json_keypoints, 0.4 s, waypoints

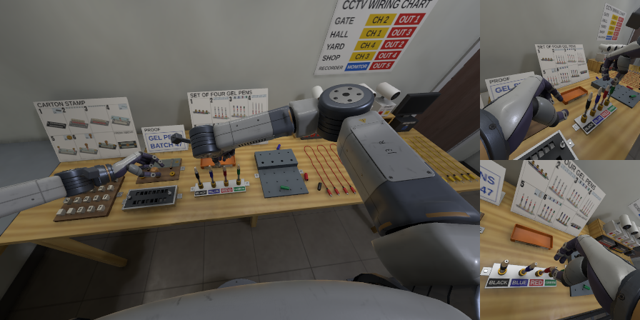R 540 17 179, 0 0 -100, 93 -38 0, 19, tips 15 30 124, 23 63 126, 7 64 125, -10 41 66, -22 39 60. L 534 249 175, 3 -73 -68, -92 24 -30, 10, tips 15 -29 124, 15 -64 125, 7 -44 74, -10 -40 66, -21 -39 60. Base. Head -7 49. Camera 128 -9 650, 66 -8 -75, -12 -99 0
{"right": {"points": [540.5, 17.3, 299.4, 522.4, 24.4, 179.4, 558.5, 9.6, 179.5], "thumb": [14.9, 29.8, 124.1], "index": [23.3, 63.3, 125.8], "middle": [6.5, 64.3, 125.5], "ring": [-10.2, 40.6, 65.8], "little": [-21.7, 39.2, 59.7]}, "left": {"points": [530.2, 336.7, 256.4, 519.8, 252.5, 170.2, 547.5, 245.2, 179.2], "thumb": [15.2, -29.0, 124.0], "index": [15.4, -64.3, 124.9], "middle": [6.5, -43.7, 74.1], "ring": [-9.9, -40.1, 66.0], "little": [-21.0, -39.0, 59.5]}, "base": [0.0, 0.0, 0.000], "head": [-0.120, 0.849]}

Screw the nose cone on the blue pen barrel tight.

{"right": {"points": [540.4, 24.3, 299.4, 520.9, 22.8, 179.4, 560.2, 25.6, 179.4], "thumb": [14.9, 29.1, 124.5], "index": [23.3, 63.2, 125.3], "middle": [6.5, 63.6, 125.0], "ring": [-10.2, 40.8, 66.0], "little": [-21.5, 39.3, 59.8]}, "left": {"points": [529.9, 336.8, 256.5, 519.5, 252.6, 170.2, 547.4, 245.2, 179.3], "thumb": [15.2, -28.5, 124.0], "index": [15.3, -64.4, 124.8], "middle": [6.4, -43.6, 73.4], "little": [-20.7, -39.0, 59.6]}, "base": [0.0, -0.1, 0.000]}
